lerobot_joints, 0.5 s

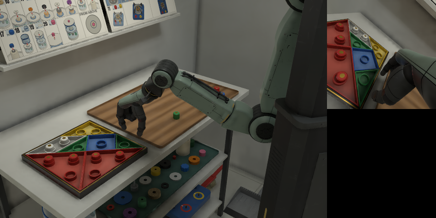R joints -65 1 119 -14 -85 21, 307 424 69, 0 1 -100, 75 66 0, 31, tips 20 22 149, 20 91 150, 8 53 89, -14 48 80. Torso joints 654. Base. Camera -735 565 718, 85 -21 -48, -23 -97 1
{"j1.pos": -65.5, "j2.pos": 0.7, "j3.pos": 118.9, "j4.pos": -14.0, "j5.pos": -85.0, "j6.pos": 21.2, "grip.pos": 27, "thumb_x.pos": 19.7, "thumb_y.pos": 21.6, "thumb_z.pos": 148.9, "index_x.pos": 19.6, "index_y.pos": 91.2, "index_z.pos": 150.4, "middle_x.pos": 8.1, "middle_y.pos": 52.7, "middle_z.pos": 89.3, "ring_x.pos": -13.6, "ring_y.pos": 48.0, "ring_z.pos": 79.7, "t1.pos": 654.4, "forward.pos": 0.0, "left.pos": 0.0, "turn_left.pos": 0.0}

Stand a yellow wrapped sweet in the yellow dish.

{"j1.pos": -44.2, "j2.pos": -7.7, "j3.pos": 127.7, "j4.pos": -1.7, "j5.pos": -83.0, "j6.pos": 2.7, "grip.pos": 27, "thumb_x.pos": 19.5, "thumb_y.pos": 21.1, "thumb_z.pos": 148.9, "index_x.pos": 19.5, "index_y.pos": 90.9, "index_z.pos": 150.4, "middle_x.pos": 8.1, "middle_y.pos": 52.7, "middle_z.pos": 89.4, "ring_x.pos": -13.6, "ring_y.pos": 48.7, "ring_z.pos": 79.1, "t1.pos": 654.5, "forward.pos": -0.2, "left.pos": 0.0, "turn_left.pos": 0.0}
